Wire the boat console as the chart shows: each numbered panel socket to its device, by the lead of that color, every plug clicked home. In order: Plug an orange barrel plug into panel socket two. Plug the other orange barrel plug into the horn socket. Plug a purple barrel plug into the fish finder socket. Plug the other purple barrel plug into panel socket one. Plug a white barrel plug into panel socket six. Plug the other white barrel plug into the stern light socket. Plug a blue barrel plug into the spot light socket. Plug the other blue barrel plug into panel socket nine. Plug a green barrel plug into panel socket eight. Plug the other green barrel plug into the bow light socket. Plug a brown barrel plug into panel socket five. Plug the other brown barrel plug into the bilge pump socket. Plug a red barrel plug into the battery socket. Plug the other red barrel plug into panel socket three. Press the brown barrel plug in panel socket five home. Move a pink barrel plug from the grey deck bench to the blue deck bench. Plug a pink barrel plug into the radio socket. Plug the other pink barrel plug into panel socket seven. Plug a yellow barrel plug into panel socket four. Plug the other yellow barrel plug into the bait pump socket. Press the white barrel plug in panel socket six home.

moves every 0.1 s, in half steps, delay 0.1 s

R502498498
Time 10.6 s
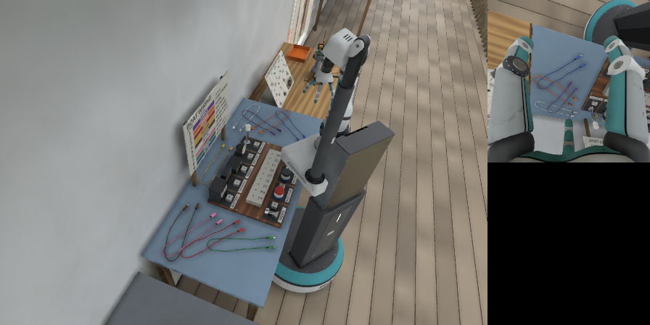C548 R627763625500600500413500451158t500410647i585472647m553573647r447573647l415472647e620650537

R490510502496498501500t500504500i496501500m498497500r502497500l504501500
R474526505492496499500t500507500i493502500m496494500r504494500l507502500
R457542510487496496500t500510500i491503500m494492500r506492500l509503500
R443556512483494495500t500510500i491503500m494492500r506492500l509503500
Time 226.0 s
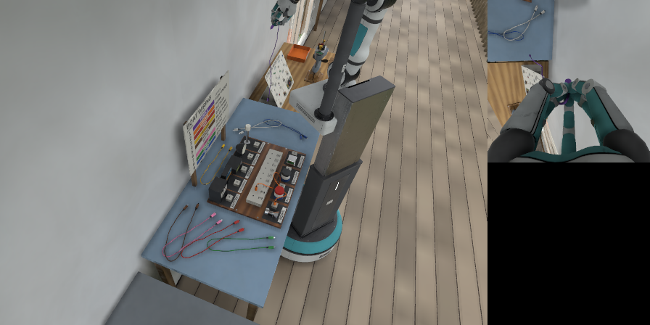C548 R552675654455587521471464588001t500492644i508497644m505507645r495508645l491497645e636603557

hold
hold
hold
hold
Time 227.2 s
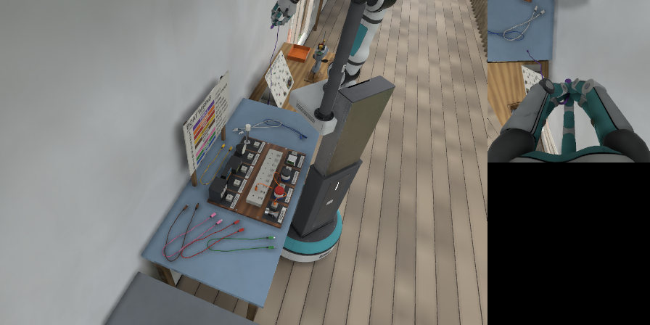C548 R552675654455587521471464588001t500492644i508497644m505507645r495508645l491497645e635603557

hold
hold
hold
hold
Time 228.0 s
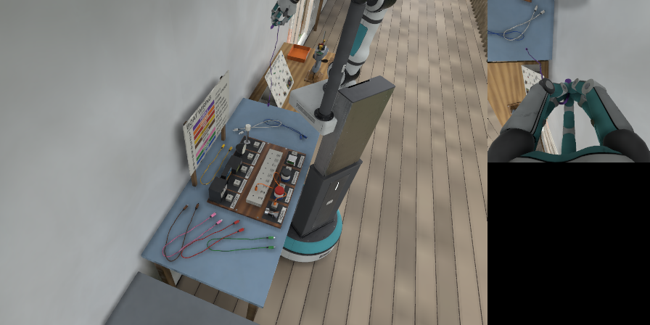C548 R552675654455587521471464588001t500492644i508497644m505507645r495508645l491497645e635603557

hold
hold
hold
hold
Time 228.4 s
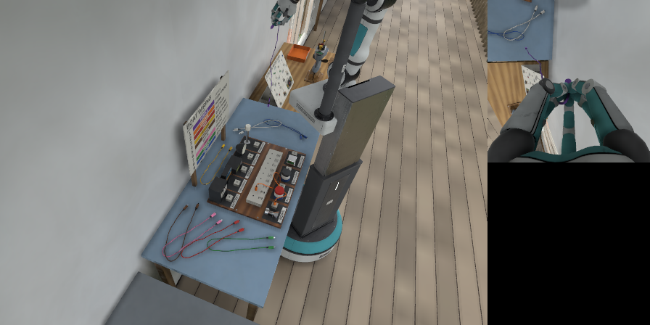C548 R552675654455587521471464588001t500492644i508497644m505507645r495508645l491497645e635603557

hold
hold
hold
hold
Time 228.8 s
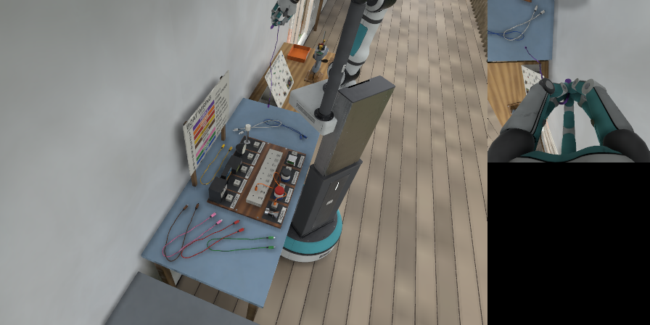C548 R552675654455587521471464588001t500492644i508497644m505507645r495508645l491497645e635603557

hold
hold
hold
hold
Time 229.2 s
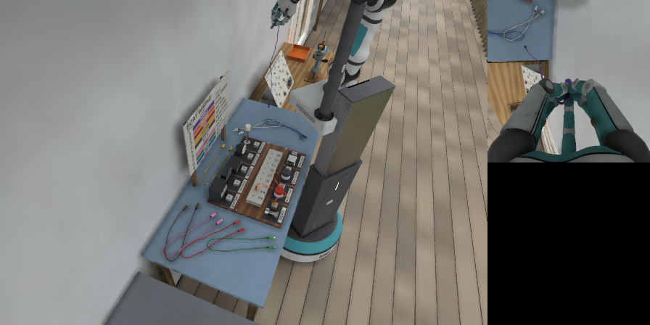C548 R552675654455587521471464588001t500492644i508497644m505507645r495508645l491497645e635603557

hold
hold
hold
hold
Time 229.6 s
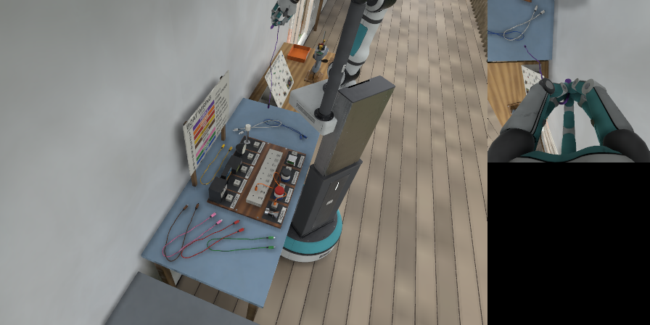C548 R552675654455587521471464588001t500492644i508497644m505507645r495508645l491497645e635603557

hold
hold
hold
hold
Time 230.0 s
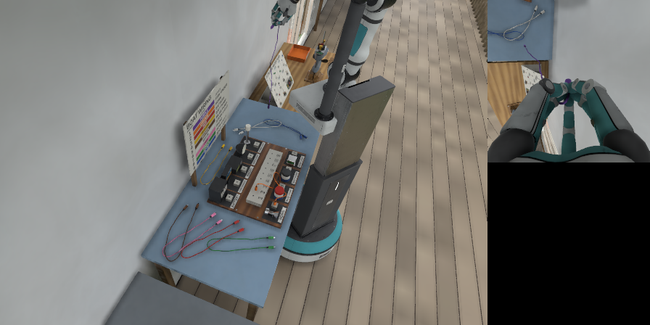C548 R552675654455587521471464588001t500492644i508497644m505507645r495508645l491497645e635603557

hold
hold
hold
hold
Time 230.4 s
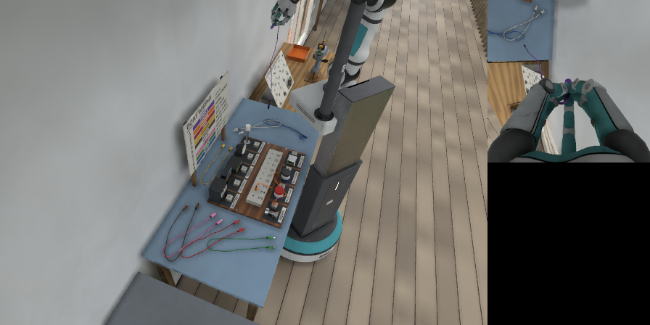C548 R552675654455587521471464588001t500492644i508497644m505507645r495508645l491497645e635603557

hold
hold
hold
hold
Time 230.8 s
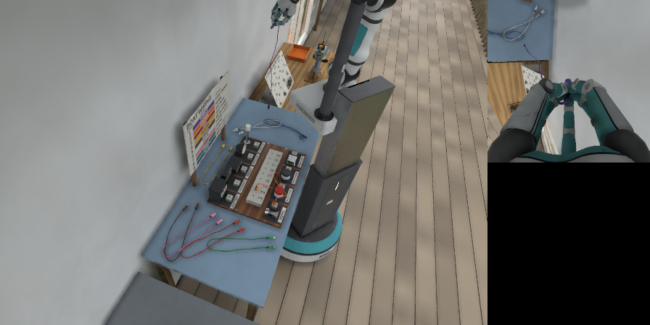C548 R552675654455587521471464588001t500492644i508497644m505507645r495508645l491497645e635603557

hold
hold
hold
hold
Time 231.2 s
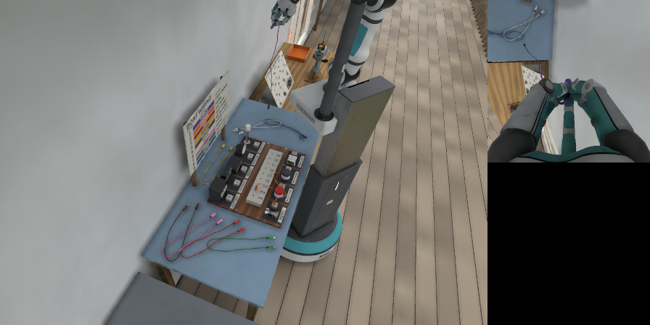C548 R552675654455587521471464588001t500492644i508497644m505507645r495508645l491497645e635603557

hold
hold
hold
hold
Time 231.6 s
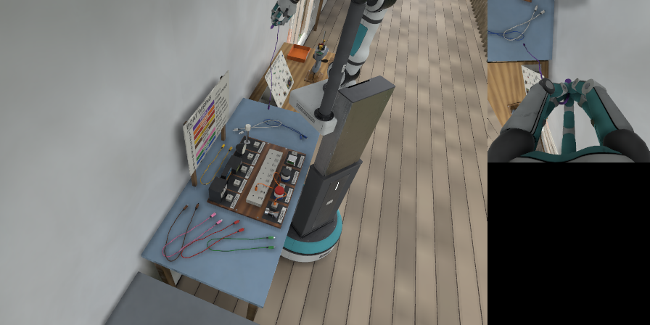C548 R552675654455587521471464588001t500492644i508497644m505507645r495508645l491497645e635603557

B493498500
B480493500
R509496494 B466488500
B455484501
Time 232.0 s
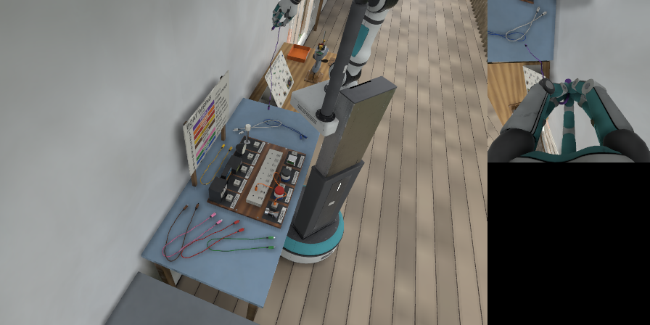C548 R557676649455587520471464589001t500492644i508497644m505507645r495508645l491497645e642603551

B449482501
B447481501
B451483501
R497502505500500500500 B459486500
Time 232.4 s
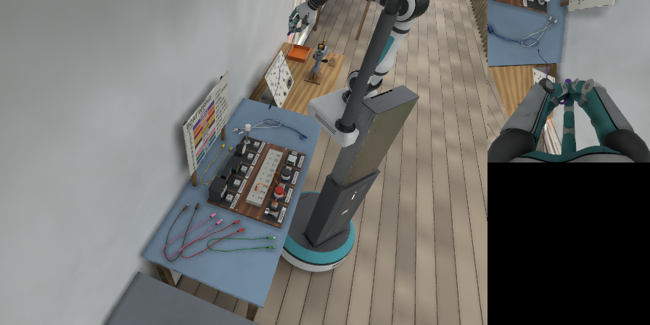C548 R577675632455587521470463588001t500492644i508497644m505507645r495508645l491497645e660603536

B471490500
B485494500
hold
hold
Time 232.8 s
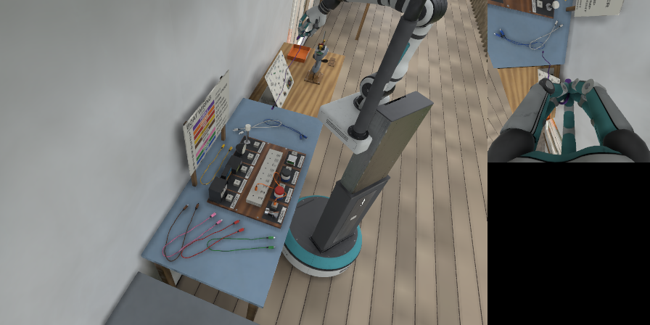C548 R583675626454586521471463588001t500492644i508497644m505507645r495508645l491497645e666603530

hold
hold
hold
hold
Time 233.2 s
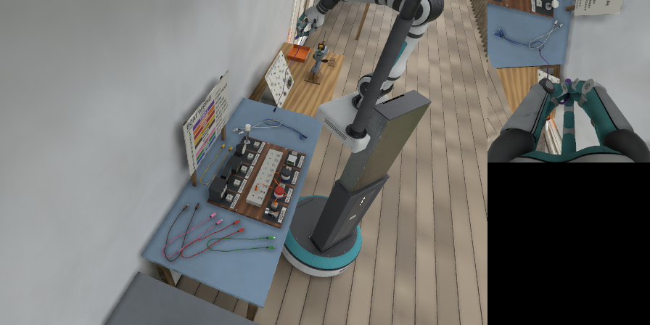C548 R582675627455587521470463588001t500492644i508497644m505507645r495508645l491497645e666603530

hold
hold
hold
hold
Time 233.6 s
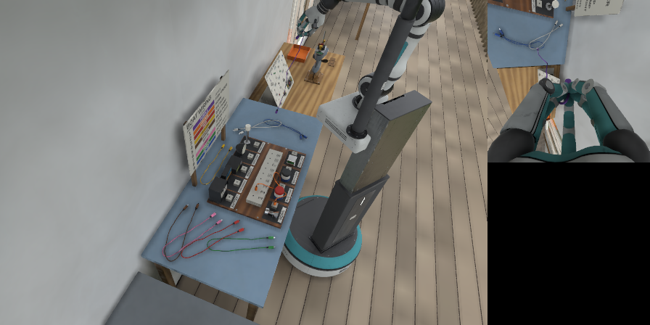C548 R582675627455587521471463588001t500492644i508497644m505507645r495508645l491497645e666603530

hold
hold
hold
hold
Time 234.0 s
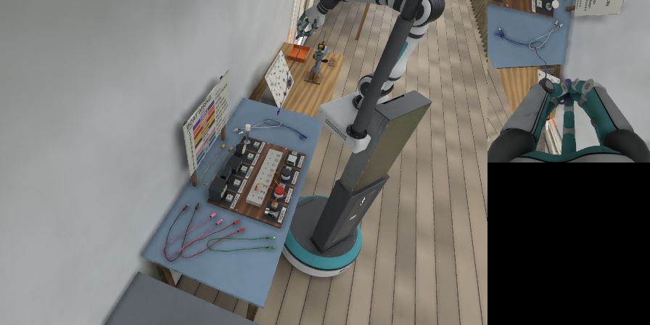C548 R582675626455587521471463588001t500492644i508497644m505507645r495508645l491497645e666603530

hold
hold
hold
hold
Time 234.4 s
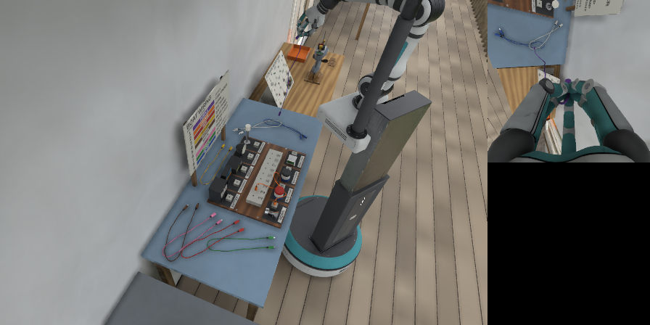C548 R582675627455587521471463588001t500492644i508497644m505507645r495508645l491497645e666603530

hold
hold
hold
hold
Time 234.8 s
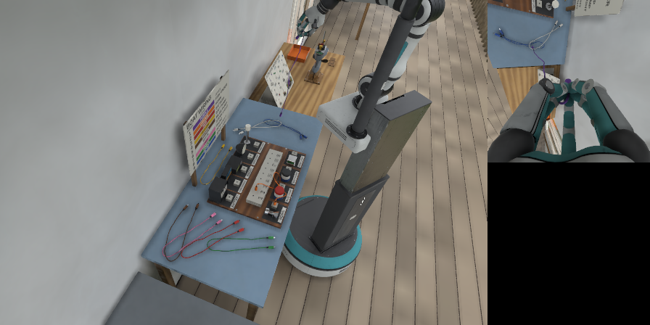C548 R582675627455587521471463588001t500492644i508497644m505507645r495508645l491497645e666603530

hold
hold
hold
hold
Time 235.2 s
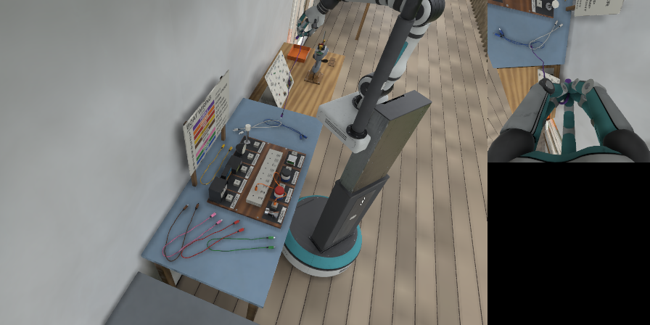C548 R582675627455587521471463588001t500492644i508497644m505507645r495508645l491497645e666603530

hold
hold
hold
hold
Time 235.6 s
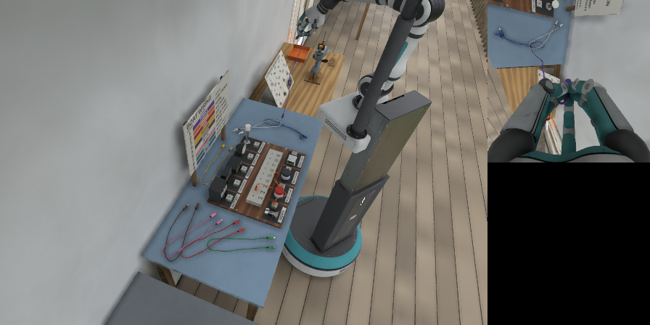C548 R582675627455587521471463588001t500492644i508497644m505507645r495508645l491497645e666603530

hold
hold
hold
hold
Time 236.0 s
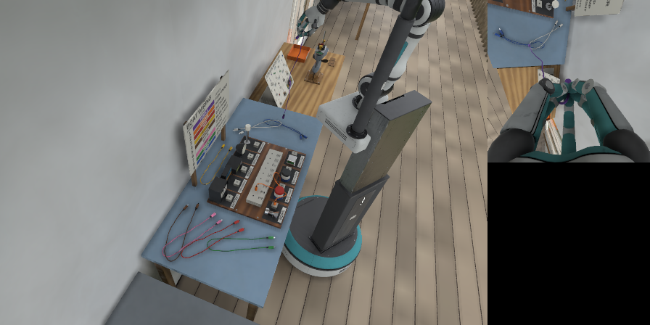C548 R582675627455587521471463588001t500492644i508497644m505507645r495508645l491497645e666603530

hold
hold
hold
hold
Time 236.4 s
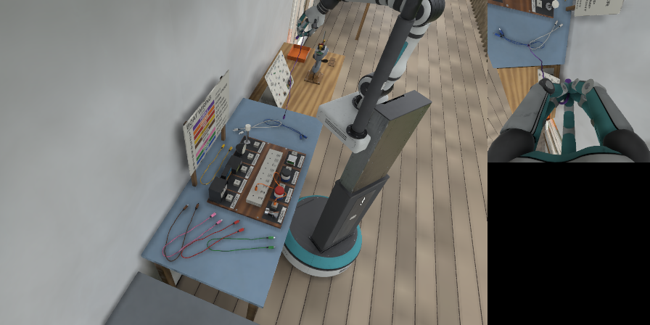C548 R582675627455587521471463588001t500492644i508497644m505507645r495508645l491497645e666603530

hold
hold
hold
hold
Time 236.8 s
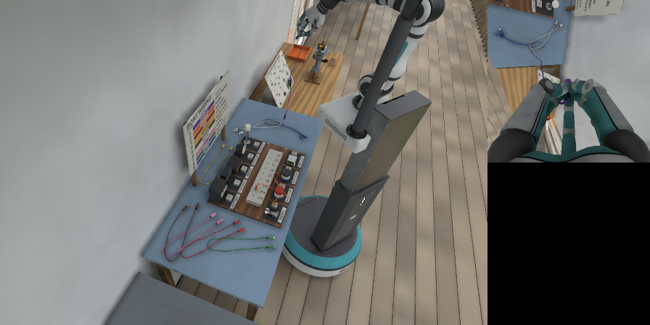C548 R582675627455587521471463588001t500492644i508497644m505507645r495508645l491497645e666603530

hold
hold
hold
hold
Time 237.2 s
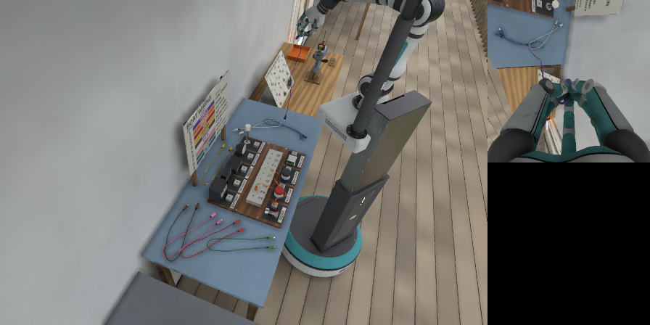C548 R582675627455587521471463588001t500492644i508497644m505507645r495508645l491497645e666603530

hold
hold
hold
hold
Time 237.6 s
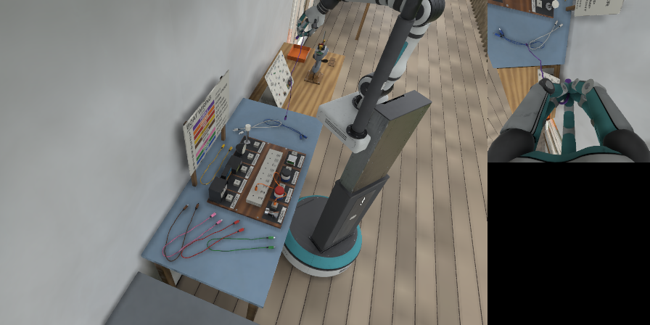C548 R582675627455587521471463588001t500492644i508497644m505507645r495508645l491497645e666603530

hold
hold
hold
hold
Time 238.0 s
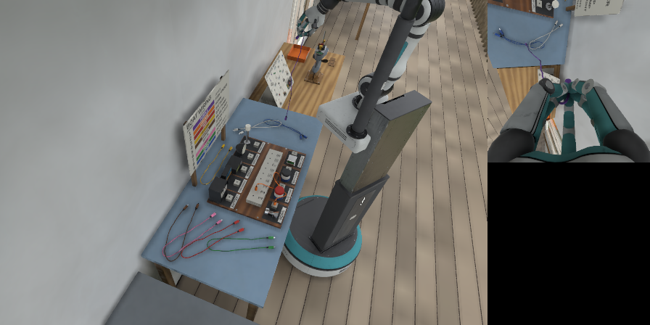C548 R582675627455587521471463588001t500492644i508497644m505507645r495508645l491497645e666603530

hold
hold
hold
hold
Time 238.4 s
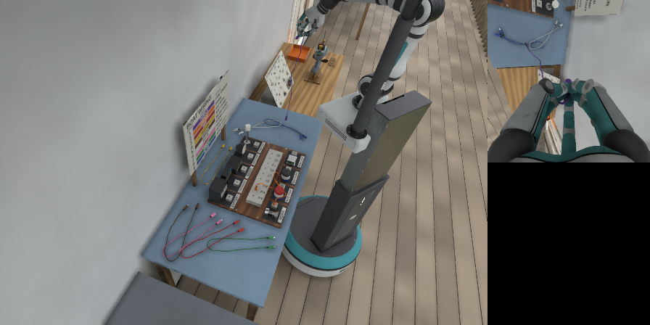C548 R582675627455587521471463588001t500492644i508497644m505507645r495508645l491497645e666603530

hold
hold
R499522496498492490500
R494548491496482480500
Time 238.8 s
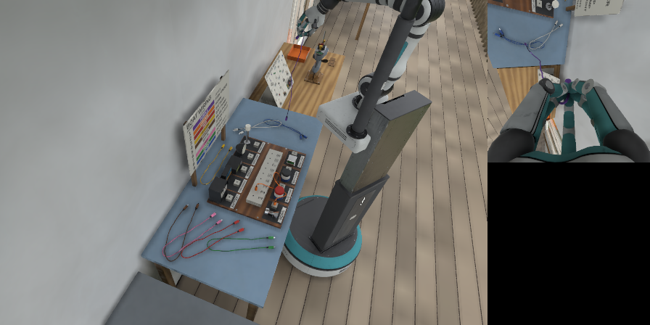C548 R582676626455587520470464588001t500492644i508497644m505507645r495508645l491497645e666603530

R491558494496480476500
R493560495496480476500
R494560491496478476500
R491560485496478476500
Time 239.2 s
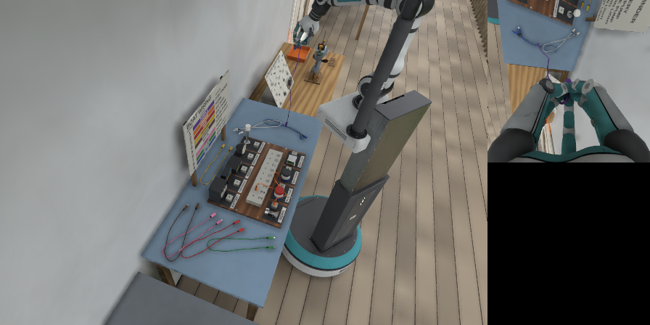C548 R581689624469594511450474583001t500492644i508497644m505507645r495508645l491497645e661602539

R486562478494476477500
R480568471493472475500
R475576462493468473500
R469582453493466473500
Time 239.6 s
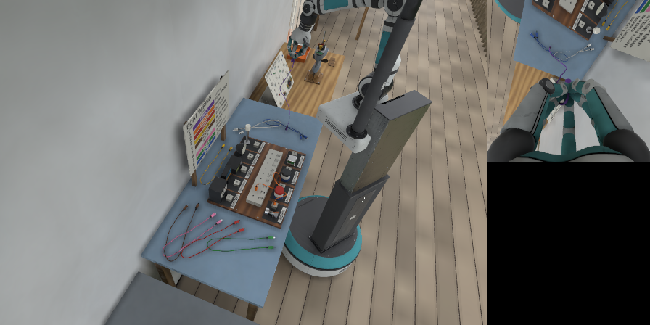C548 R577704619487599503431489572001t500492644i508497644m505507645r495508645l491497645e652603548

R461590444493462471500
R458596437493460471500
R458600435496458476500
R458600435499458482500t500520485i472510475m482475474r518475474l530510474
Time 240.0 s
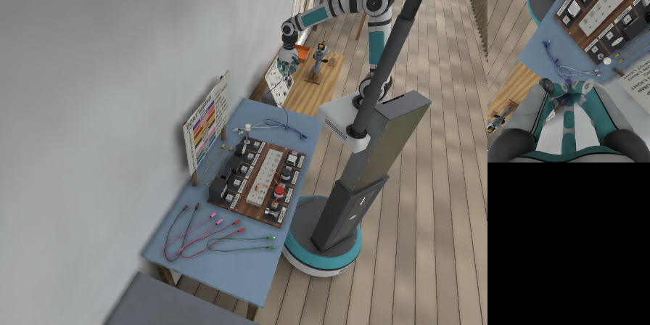C548 R568725606509600497413510548001t500492644i508497644m505507645r495508645l491497645e636607558

R460602434501456484500t500523482i468511470m480472469r519472470l533511469
R460602434503456485500t500525479i466511465m479470464r521470465l536512464
R460602434504458487500t500527477i464512463m478469462r522469462l537513461
R461598434502458489500l537513462
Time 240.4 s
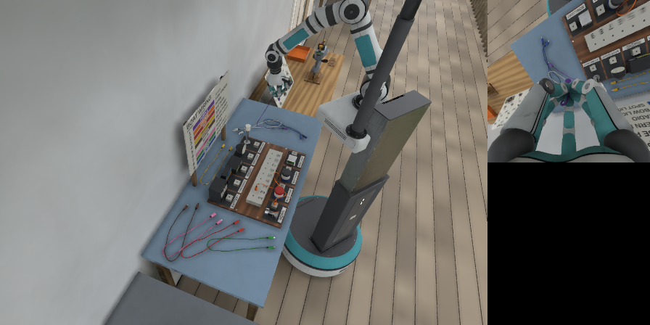C548 R558751590524597505404523514001t500492644i508497644m505507644r495508645l491497645e611619560

R462578436503464495500t500526478
R463558433502472502500
R460554424501470506500
R454560415501466508500
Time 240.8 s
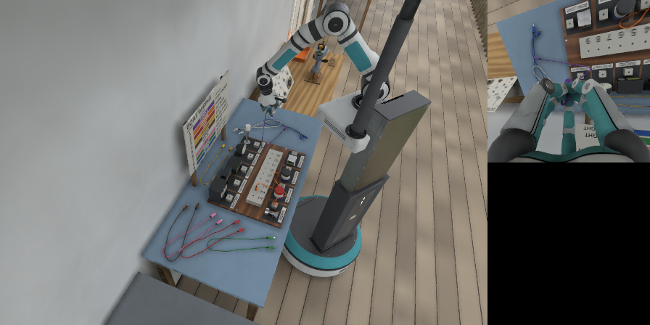C548 R548767575523596513404525489001t500492644i508497644m505507644r495507645l491497645e598628554

R451564409499464508500
R449566410500464510500
R449566410501464514500
R451566409499464514500
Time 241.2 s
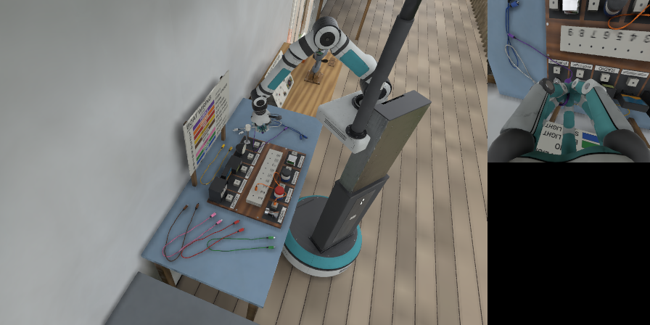C548 R538780558514597518408520466001t500492644i508497644m504507644r495508645l491497645e590635545

R451566409497466515500
R451566409495468517500
R449566410493468518500
R449566412493470518500
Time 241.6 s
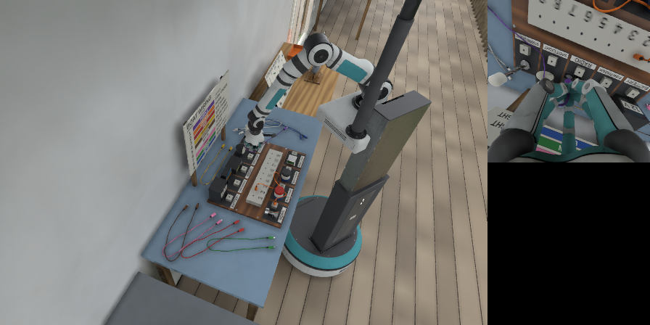C548 R526796537499598518418509443001t500492644i508497644m504507644r495508645l491497645e583646534

R450564416493472518500
R453562419493474518500
R461558432495480515500
R468552447496484511500
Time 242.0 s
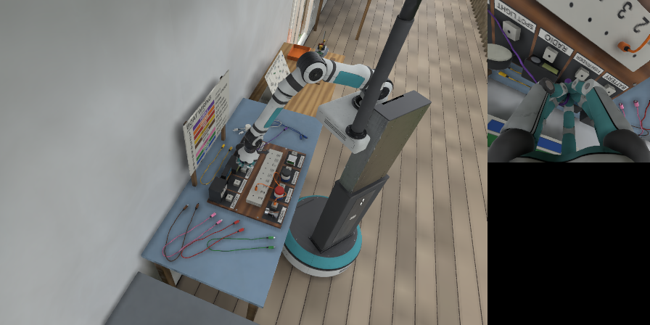C548 R515810518484598512431498427001t500492644i508497644m504507644r495508645l491497645e578660524

R479548465495490507500
R489542482497494505500
R497524494
Rt500524480i466511467m479470466r521471466l535512465
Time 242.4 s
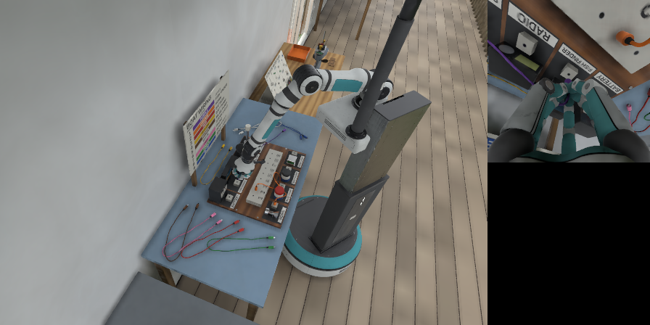C548 R510821511480598509437494423001t500492644i508497644m504507644r495508645l491497645e575672519

Rt500520485i472509475m482475474r518475474l530510474
Rt500518487i473509477m483476477r517477477l528510476
hold
hold
